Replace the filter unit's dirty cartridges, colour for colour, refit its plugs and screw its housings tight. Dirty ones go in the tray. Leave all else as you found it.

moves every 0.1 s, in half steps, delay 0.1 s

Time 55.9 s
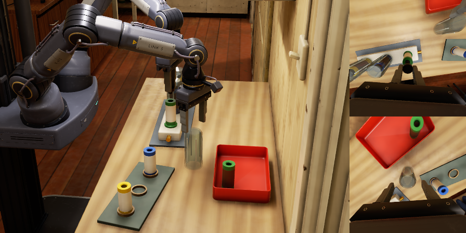C528 R514680569500600500437500423074e440598558 L496670615500600500463500407026e449587673

R498558500 L498528500
R498560502 L498528500
R498550502 L498524502
R496534501 L496524503
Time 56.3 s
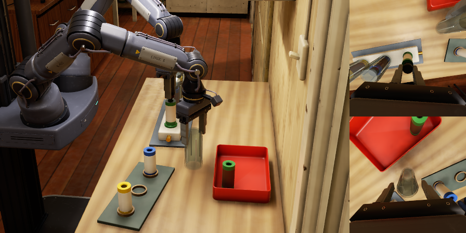C528 R514691569500600500437500423074e443602557 L496677615500600500463500407026e450589672

R498518500 L496524503
R498506502 L496528503
L498528502
hold
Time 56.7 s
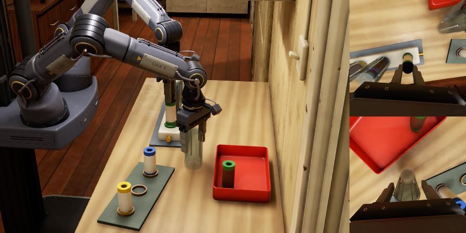C528 R514697569500600500437500423074e444604557 L496680615501600500463500407026e451589672

hold
L496520503
L496512503
L496504503
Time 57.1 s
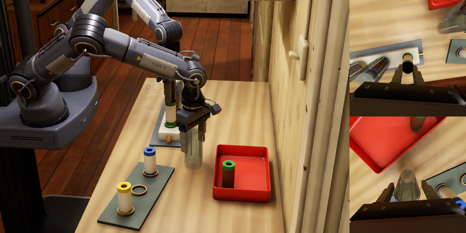C528 R514697569500600500437500423074e444604557 L496680615501600500463500407026e451589672

R498496500500500500460 L496498503
R498496502500500500460 L496496503
R498496502500500500460
hold
